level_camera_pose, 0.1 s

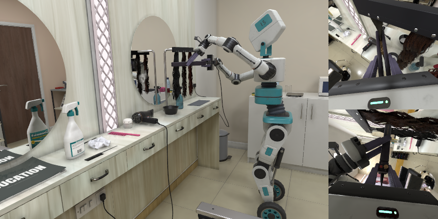R 308 47 1947, -57 0 -82, -1 100 0, 34. L 178 51 1922, -69 71 -12, -16 0 99, 37. Base. Camera 1332, -1 21 98, 100 5 0
R577512737443500418499600500034 L545513731431571488484500599037 B500500500

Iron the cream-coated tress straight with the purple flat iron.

R577515737442499419499600500000 L545516731431572488483500599027
